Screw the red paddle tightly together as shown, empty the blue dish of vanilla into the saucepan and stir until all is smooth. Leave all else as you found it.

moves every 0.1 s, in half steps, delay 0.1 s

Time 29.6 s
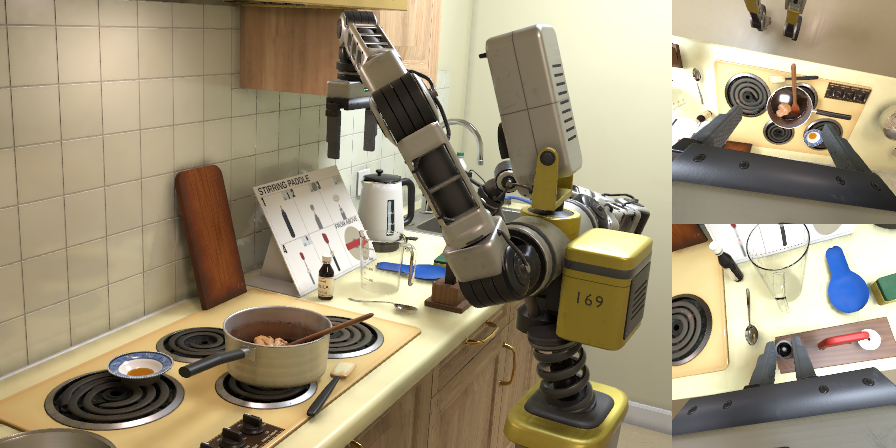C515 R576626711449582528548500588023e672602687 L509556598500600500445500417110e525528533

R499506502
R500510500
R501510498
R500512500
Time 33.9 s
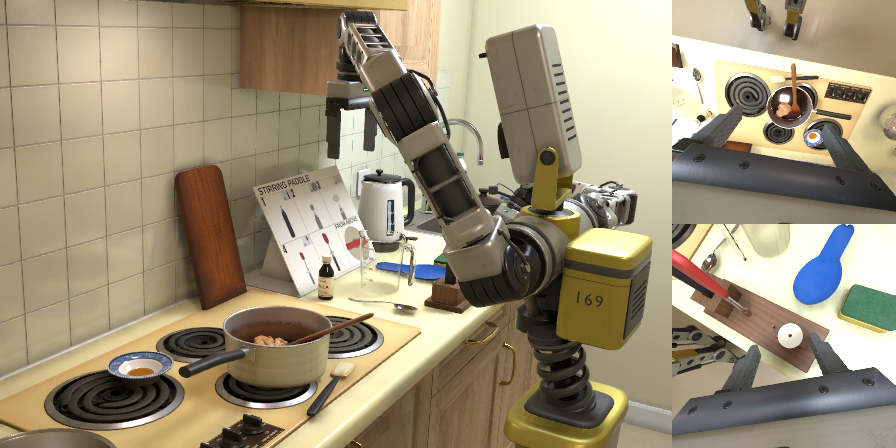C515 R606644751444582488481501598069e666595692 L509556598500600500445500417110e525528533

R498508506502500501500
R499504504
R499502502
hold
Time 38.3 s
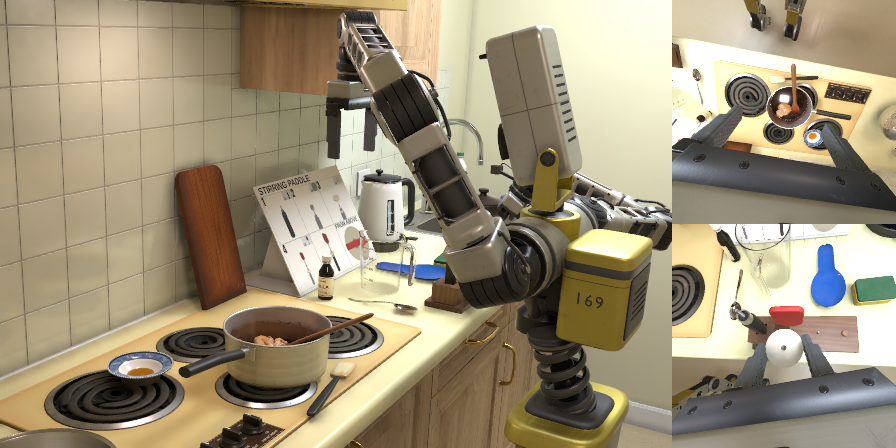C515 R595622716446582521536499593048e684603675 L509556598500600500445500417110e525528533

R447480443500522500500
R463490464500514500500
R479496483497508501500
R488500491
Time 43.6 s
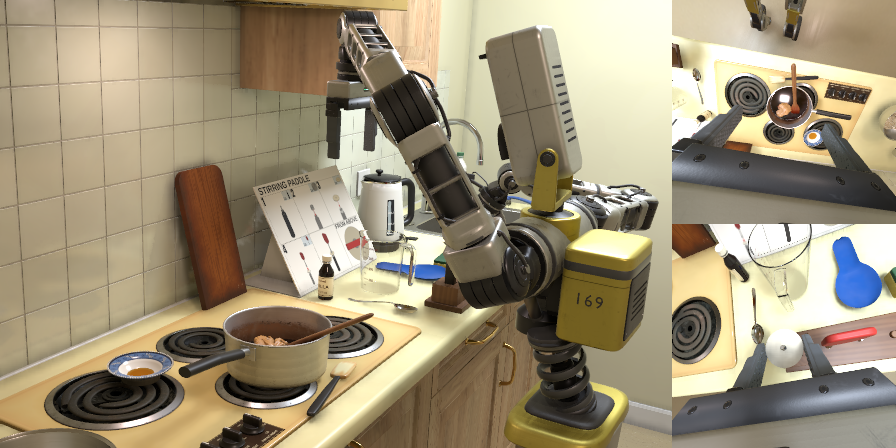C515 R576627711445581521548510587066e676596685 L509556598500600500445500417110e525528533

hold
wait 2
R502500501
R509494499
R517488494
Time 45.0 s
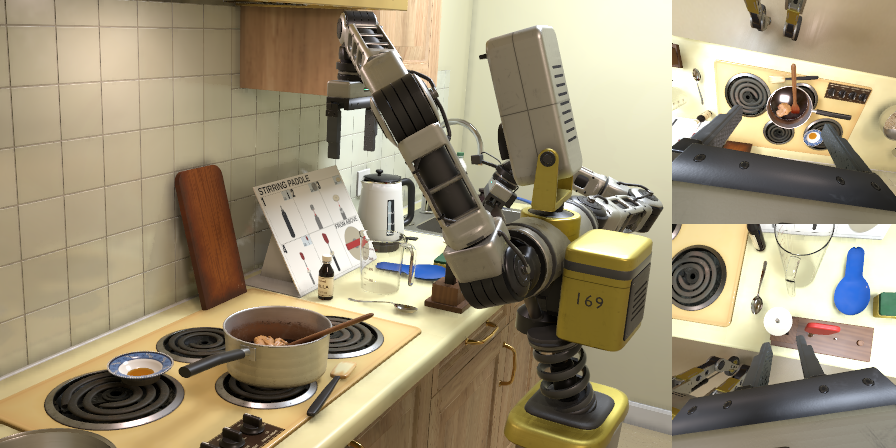C515 R588616712457590505501495600034e674594687 L509556598500600500445500417110e525528533

R496498537514420465500
R497498540516420465500
R499498540515420467500
R497500540514422469500
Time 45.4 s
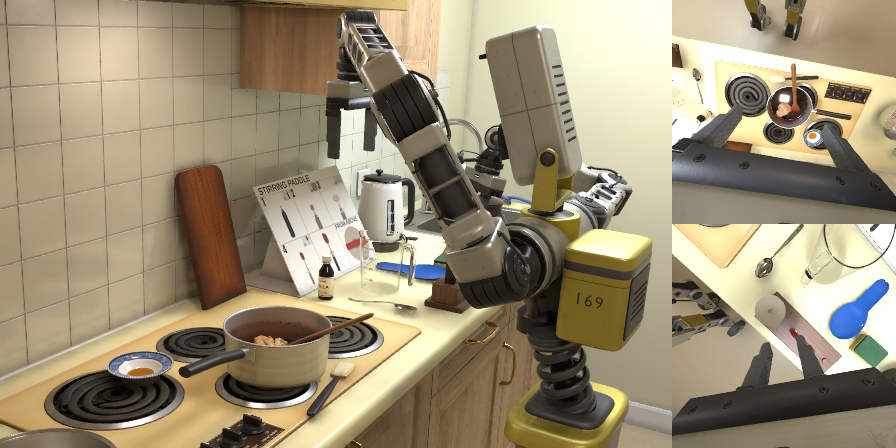C515 R587615721482598496443493582034e659588697 L509556598500600500445500417110e525528533

R498508533513434473500e447476520
R498514527511450478500e467486513
R502510518507470488500e483494506
R501508509505484493500
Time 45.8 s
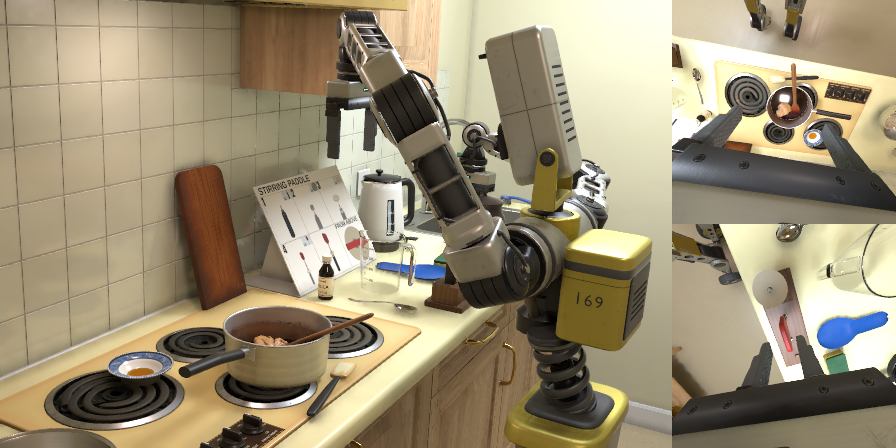C515 R587618727499600499416499554034e651585700 L509556598500600500445500417110e525528533

R500502504
R499502502501496498500
hold
hold
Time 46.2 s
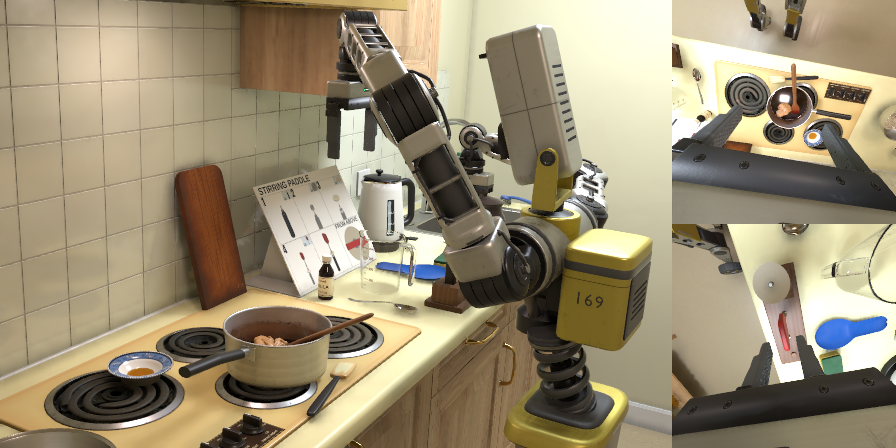C515 R587618727500600500413500550034e650585700 L509556598500600500445500417110e525528533

hold
R500510500
R500524500
R500544500
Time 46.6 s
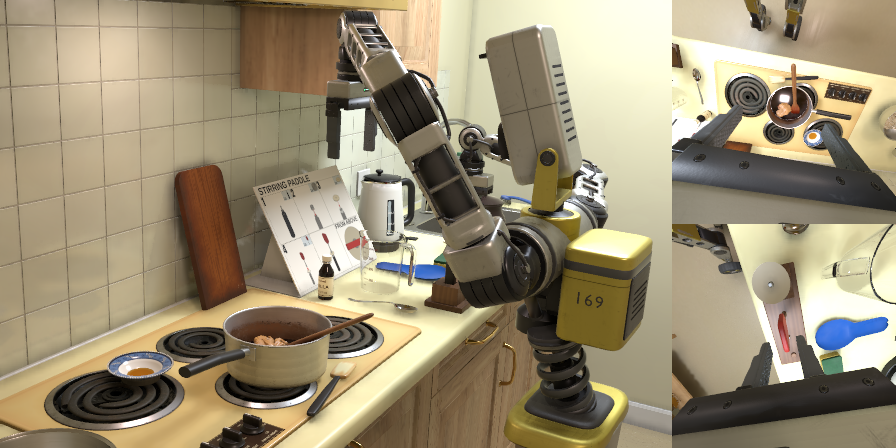C515 R587620727500600500414500550034e651586700 L509556598500600500445500417110e525528533

R500558500
R500560500
R500554500
R500538500
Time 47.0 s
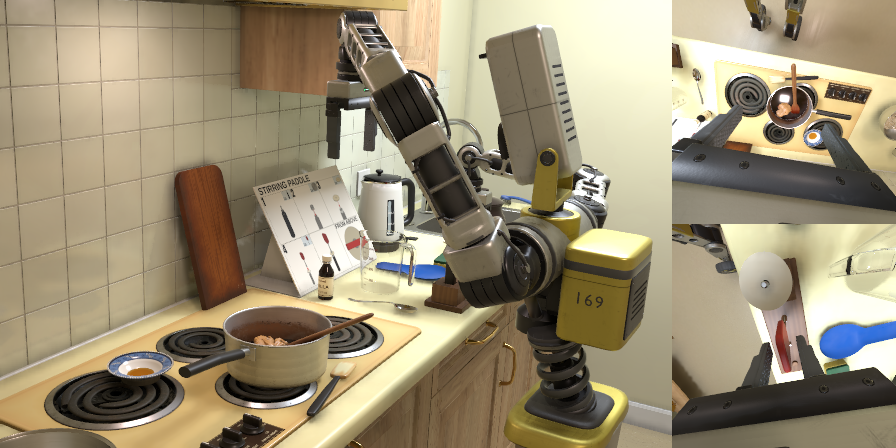C515 R587633727500600500414500550034e653588700 L509556598500600500445500417110e525528533

R500520500
R500508500
hold
hold
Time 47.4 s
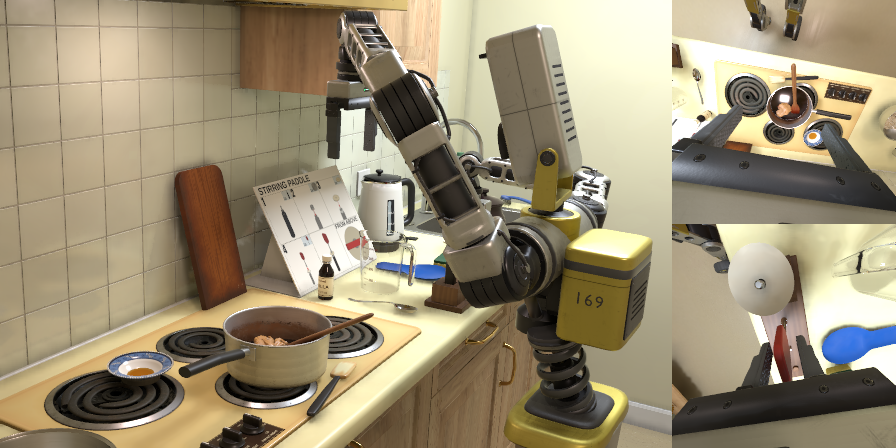C515 R587635727500600500414500550034e653589699 L509556598500600500445500417110e525528533

R500500500500500500466
hold
hold
hold
hold
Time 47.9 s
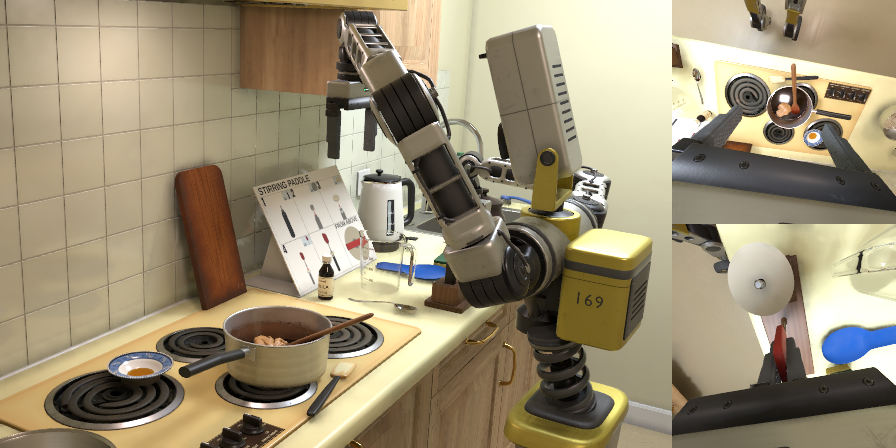C515 R587635727500600500414500550009e653589699 L509556598500600500445500417110e525528533

hold
R500494500
R500484500500498500500
R498466499500488500500
R498448499500474500500
R497426497500452500500
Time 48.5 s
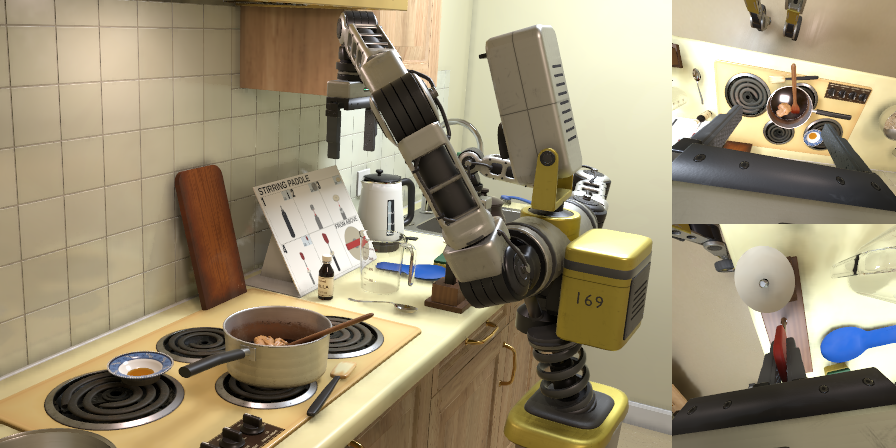C515 R587630727500600500411500545009e652588700 L509556598500600500445500417110e525528533

R496408494500434500500
R489398489500418500500
R481394482500408500500e463460507
R473402470501406498500e465444501
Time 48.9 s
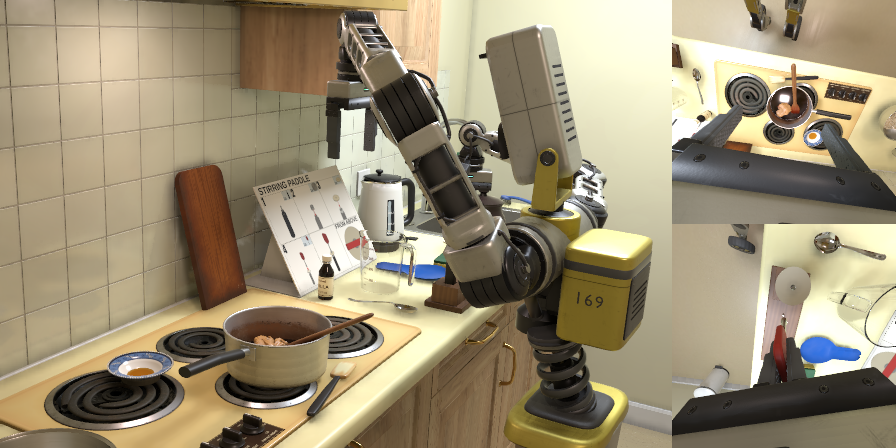C515 R585610726499600500400499494009e646582701 L509556598500600500445500417110e525528533

R466414461501410498500e467434496
R463436458500418500500e470444495
R463456458500426500500e472460495
R472478468500448500500e480476496
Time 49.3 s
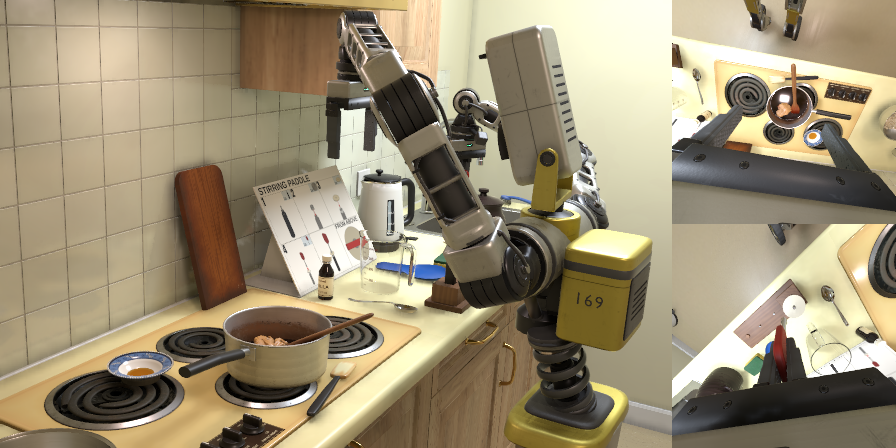C515 R578594717500600501424500435009e640570700 L509556598500600500445500417110e525528533

R483492483498472499500
R493500491498486499500
R496500494500490500500
R497500497
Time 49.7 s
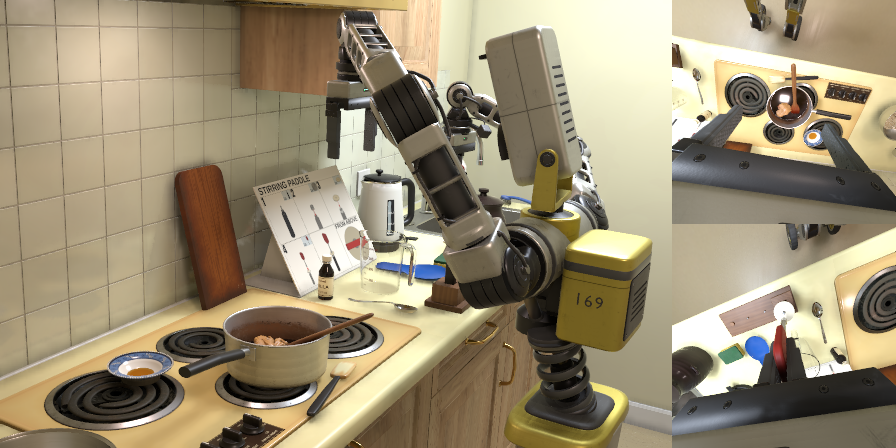C515 R575592713500600500440500420009e638569700 L509556598500600500445500417110e525528533

R496500499500498500500
R498500499500498500500
hold
hold
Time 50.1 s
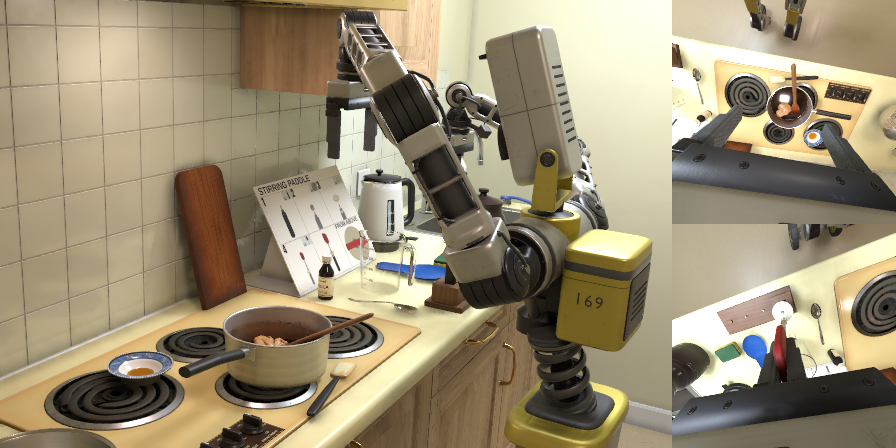C515 R574592713500600500442500419009e638569700 L509556598500600500445500417110e525528533

R501502498
R503502497
R506504496
R506504496
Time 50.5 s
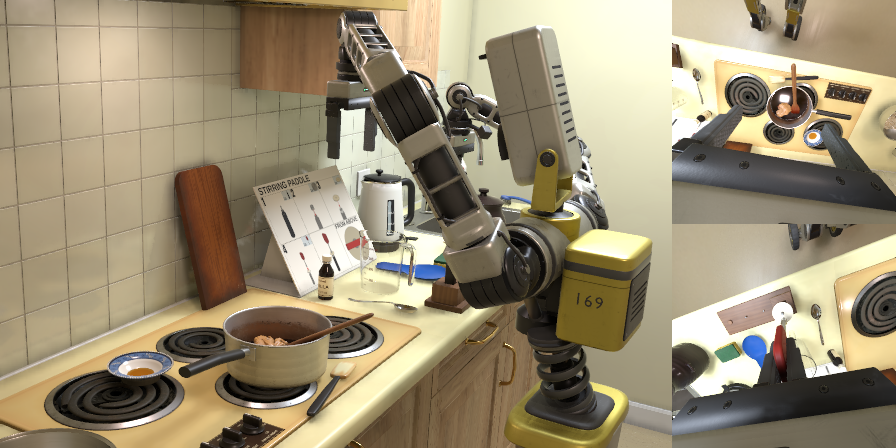C515 R575592712500600500441500419009e638569700 L509556598500600500445500417110e525528533

R506504496
R507502494
R507502494
R506504496
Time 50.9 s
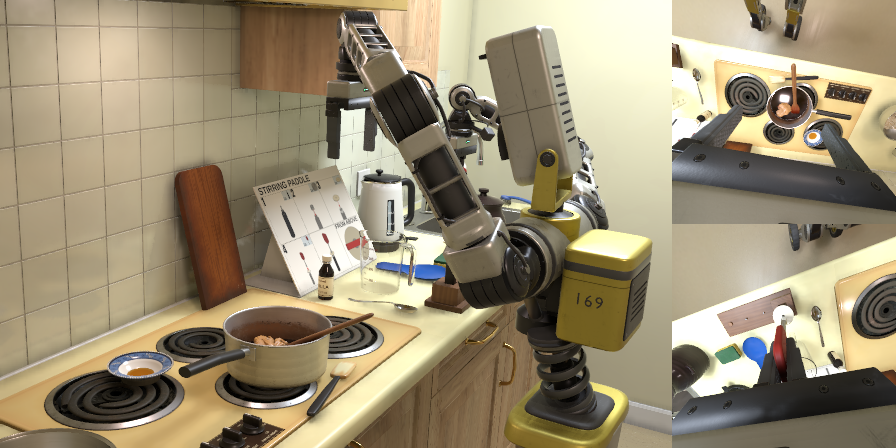C515 R576593711500600500441500419009e640570700 L509556598500600500445500417110e525528533

R503504497
R501504498
R501506498
R500508500
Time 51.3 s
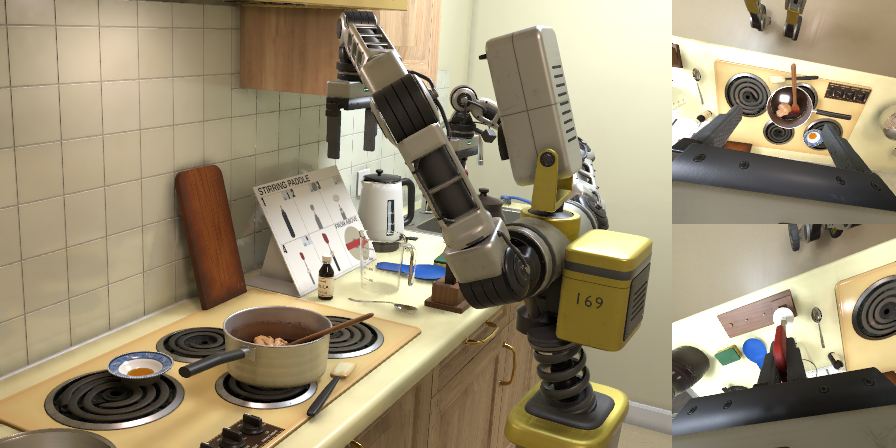C515 R577594711500600500441500419009e641571700 L509556598500600500445500417110e525528533

R500510500
R500500500
hold
hold
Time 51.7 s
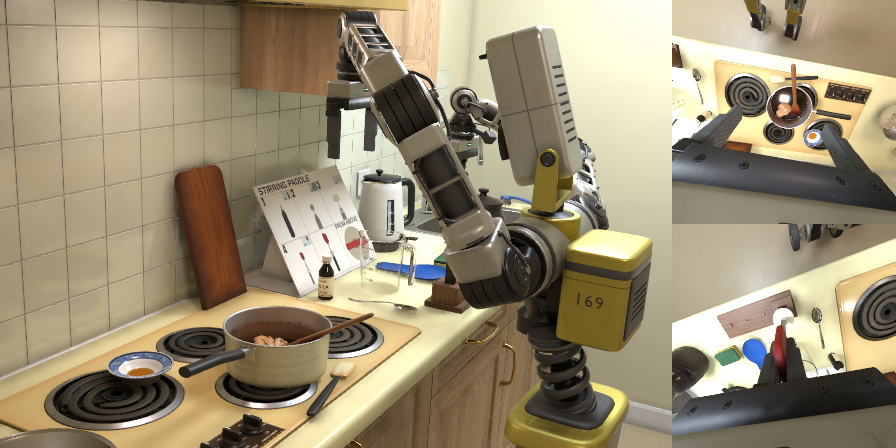C515 R577595711500600500441500419009e641571700 L509556598500600500445500417110e525528533

hold
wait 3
R500496500
R499492502
R493488506
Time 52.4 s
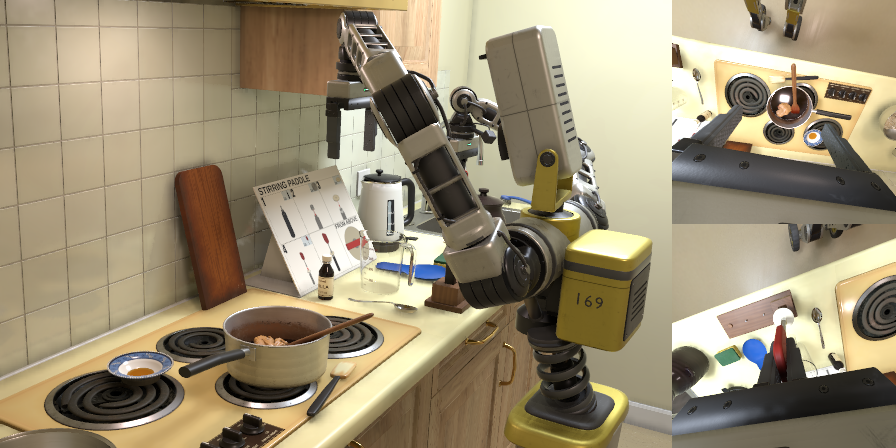C515 R577594711500600500441500419009e641571700 L509556598500600500445500417110e525528533

R487490510
R487492510
R491494507
R494496504
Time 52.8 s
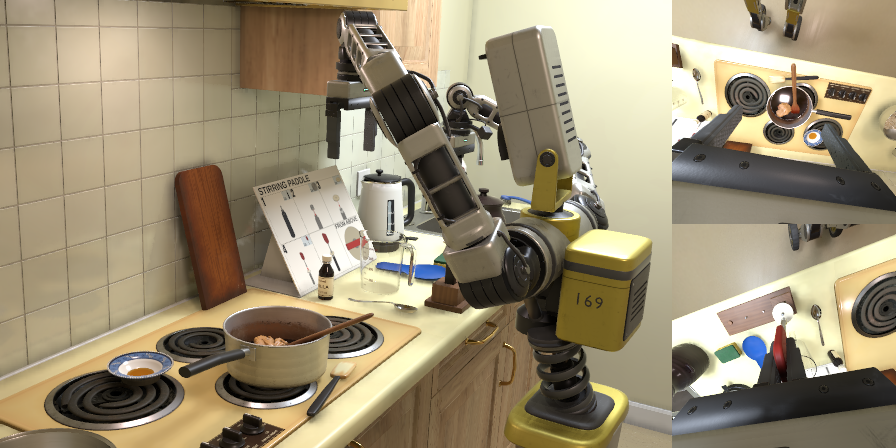C515 R574592713500600500441500419009e638569700 L509556598500600500445500417110e525528533

R497498503
hold
hold
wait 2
R503502497
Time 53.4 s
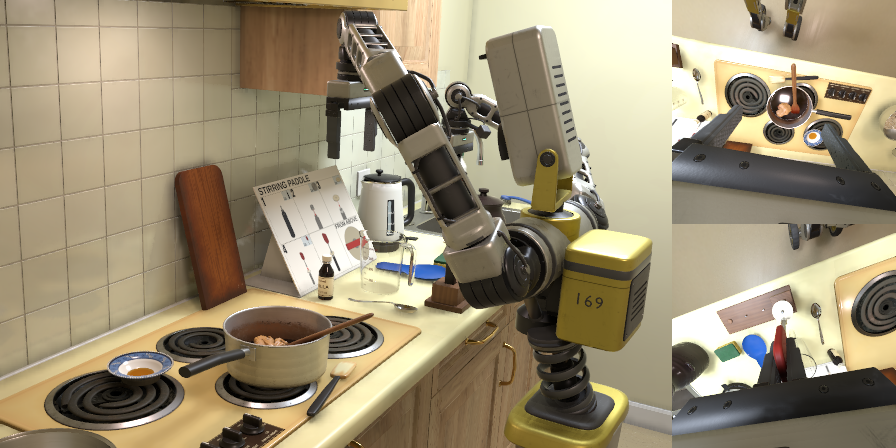C515 R574592713500600500441500419009e637569700 L509556598500600500445500417110e525528533

R506502496
R507502494
R507502494
R507504494
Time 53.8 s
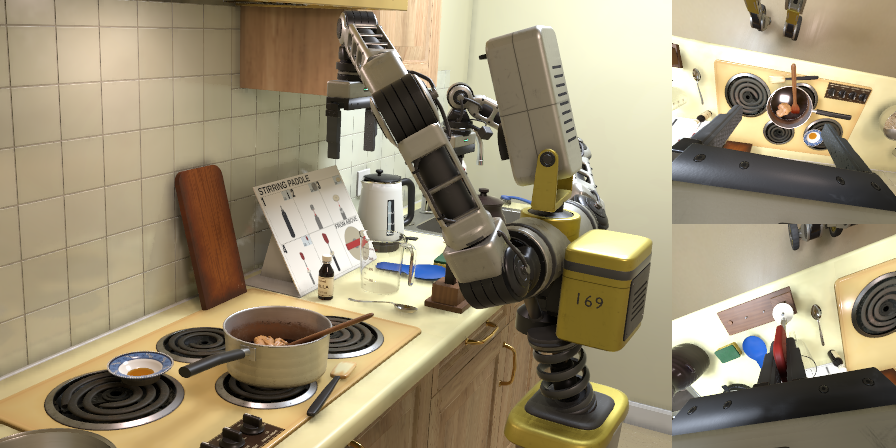C515 R575593712500600500441500419009e639570700 L509556598500600500445500417110e525528533

R508504497
R508504497
R506504496
R501504496
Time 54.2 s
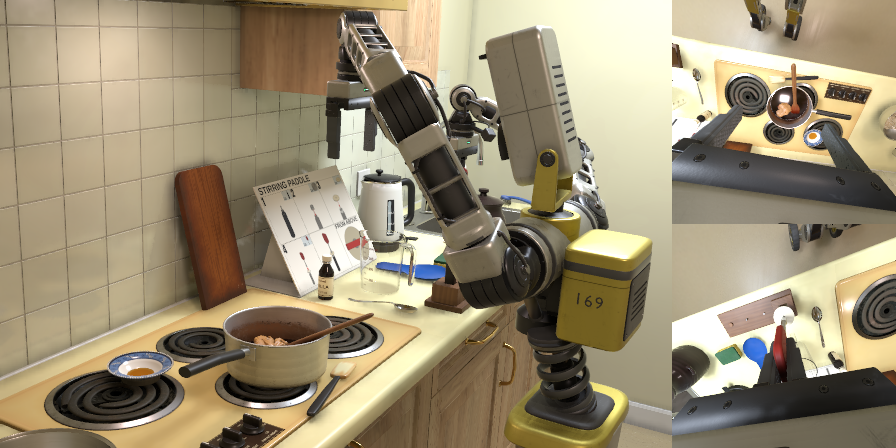C515 R577594711500600500441500419009e640571700 L509556598500600500445500417110e525528533

R500506500
R499508502
R500510500
R500500500
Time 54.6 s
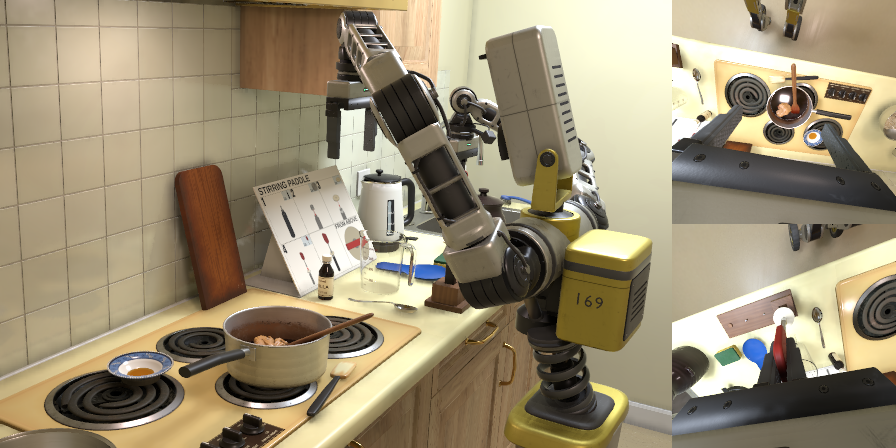C515 R577595711500600500441500419009e641571700 L509556598500600500445500417110e525528533

hold
hold
hold
hold
hold
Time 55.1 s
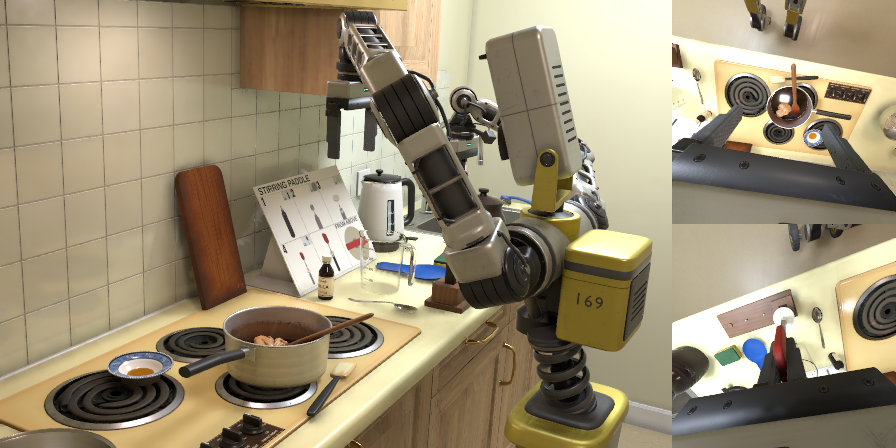C515 R577595711500600500441500419009e641571700 L509556598500600500445500417110e525528533

hold
R500496500
R500490500
R494488504
R488490508
R488494508
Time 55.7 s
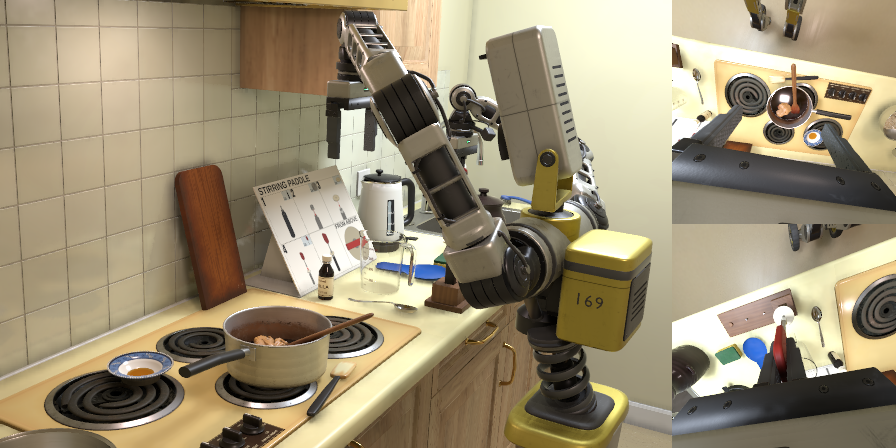C515 R575593712500600500441500419009e639570700 L509556598500600500445500417110e525528533

R491496507
R493496506
hold
R497500501
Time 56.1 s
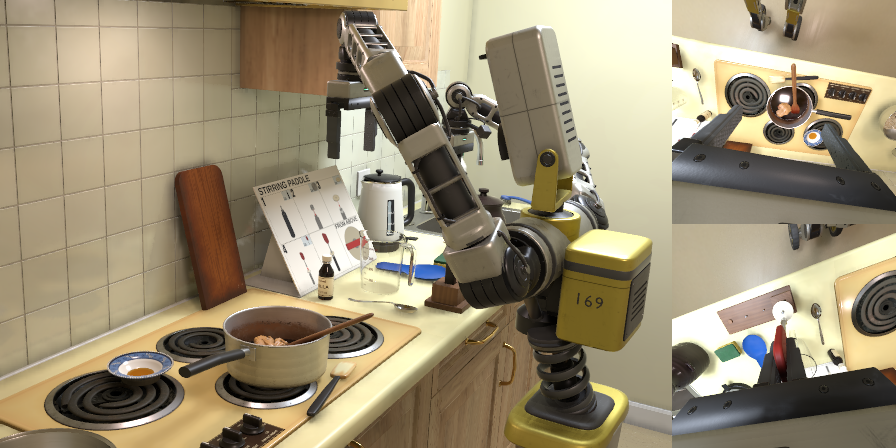C515 R574592713500600500441500419009e637569700 L509556598500600500445500417110e525528533

hold
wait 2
R503500499
R504500495
R507502494
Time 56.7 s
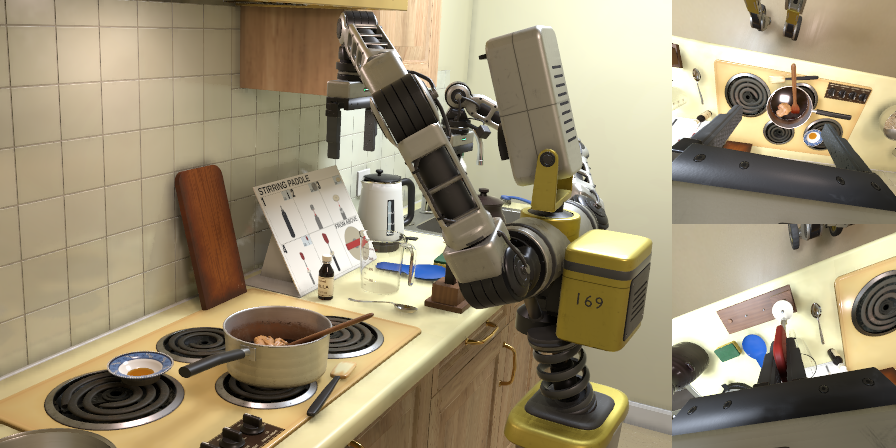C515 R574592713500600500441500419009e637569700 L509556598500600500445500417110e525528533

R507502494
R507502494
R507504494
R508504495
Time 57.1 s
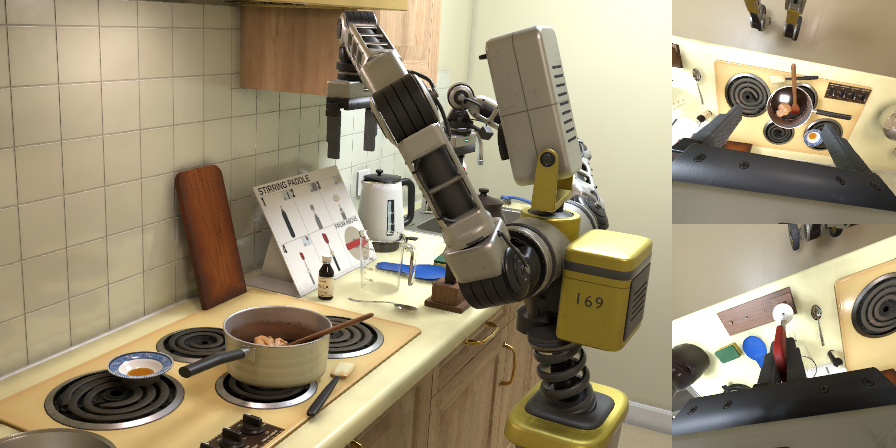C515 R575593712500600500441500419009e639570700 L509556598500600500445500417110e525528533

R508502497
R506502496
R501504496
R500506500
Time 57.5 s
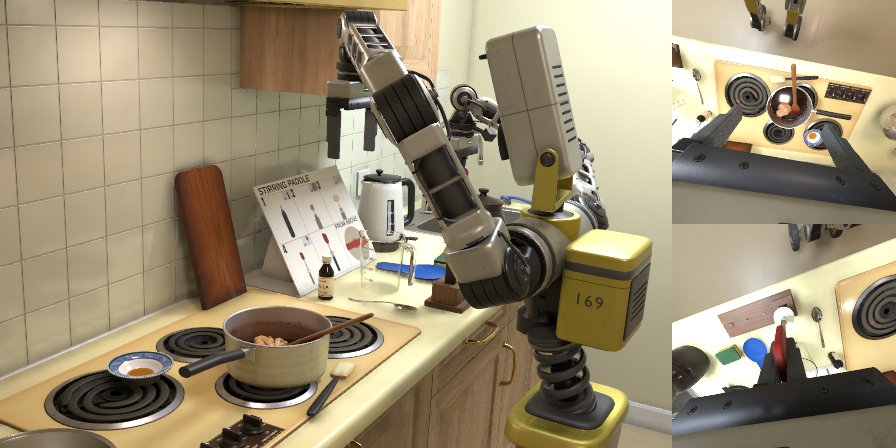C515 R577594711500600500441500419009e640571700 L509556598500600500445500417110e525528533

R499508502
R500510500
R500512500
R500512500
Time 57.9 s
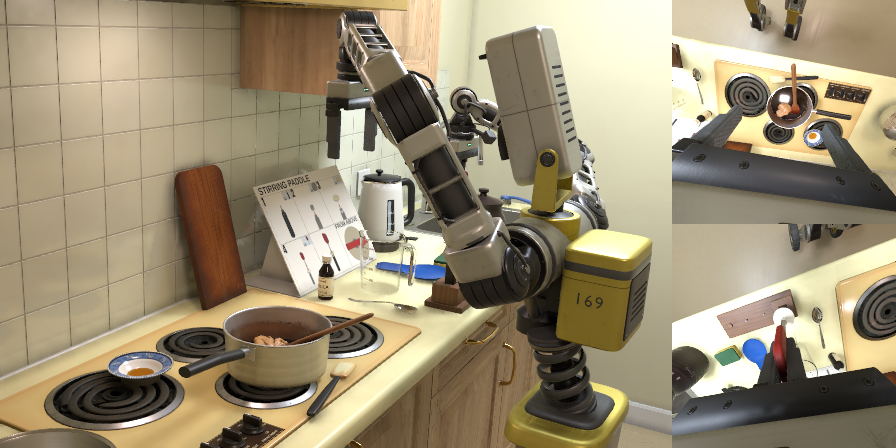C515 R577595711500600500441500419009e641572700 L509556598500600500445500417110e525528533

R500510500
R500506500
R500500500
hold
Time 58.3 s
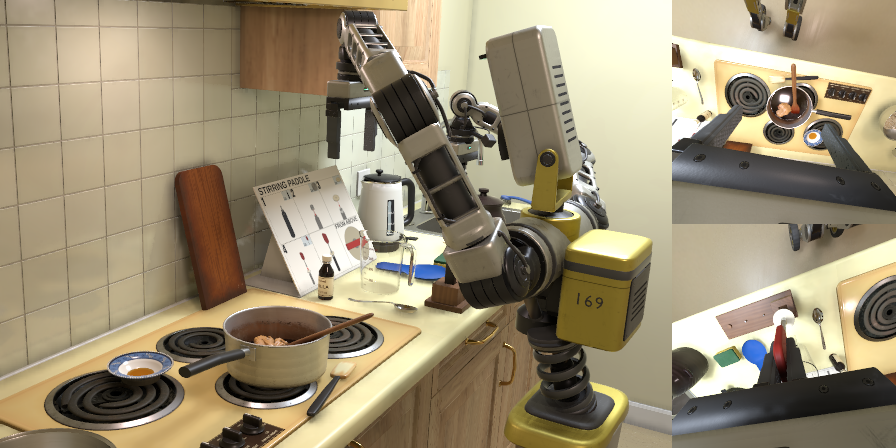C515 R577597711500600500441500419009e641573700 L509556598500600500445500417110e525528533

hold
hold
hold
hold
R500500500500546500500
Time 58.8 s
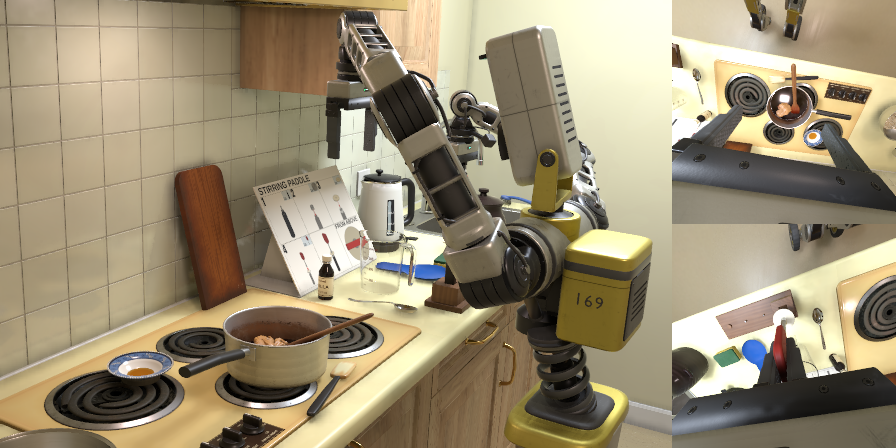C515 R577597711500600500441500419009e641573701 L509556598500600500445500417110e525528533

R500502500500594500500
R500502500500612500500
R500502500500614500500e505496498
R498502499500614500500
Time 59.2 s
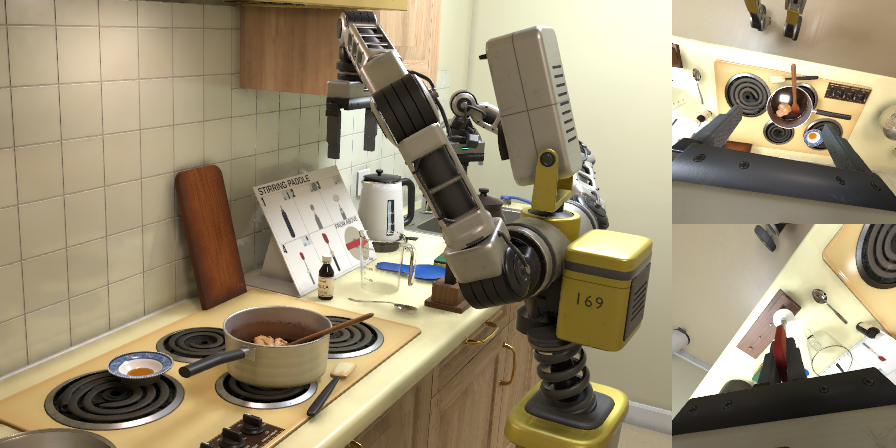C515 R577597711500600500402500481009e641572700 L509556598500600500445500417110e525528533

R498502499499614502500
R500502500499614502500
R500504500499614502500e505496498
R498502499501614503500
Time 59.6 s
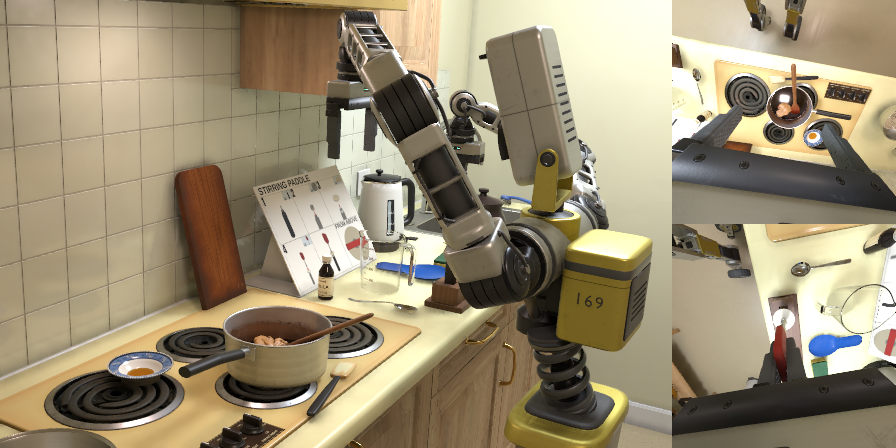C515 R577597711501600500421501561009e642571700 L509556598500600500445500417110e525528533

R497502501501616503500
R497502501501616503500
R497502501501614503500e508494497
R497504501501614503500
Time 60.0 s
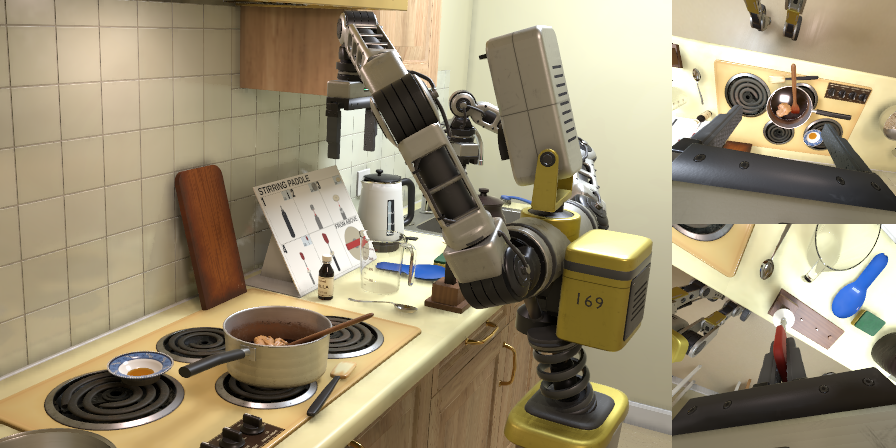C515 R577597711501600500494500600009e642570700 L509556598500600500445500417110e525528533

R499504502501614503500
R499504502501614503500
R499502502501614503500e508496497
R497502501503614503500
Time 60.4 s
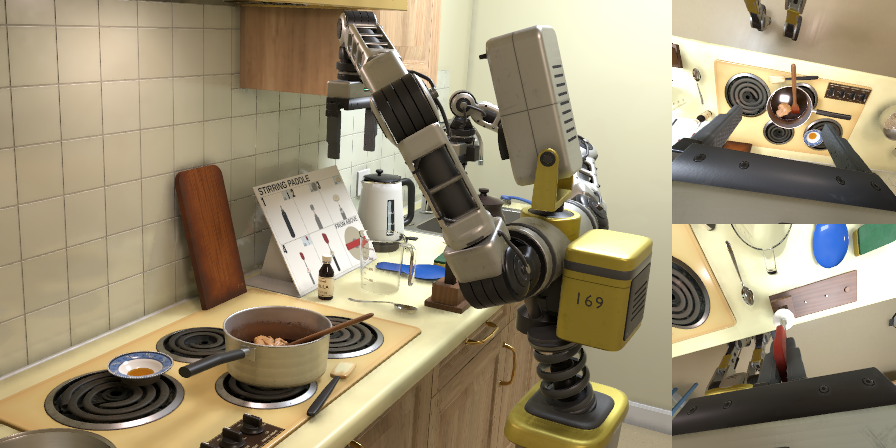C515 R577597711501600499571500571009e642569699 L509556598500600500445500417110e525528533

R497504501504616501500
R497504503502616501500
R499504504502614501500e506494496
R499502502504614501500
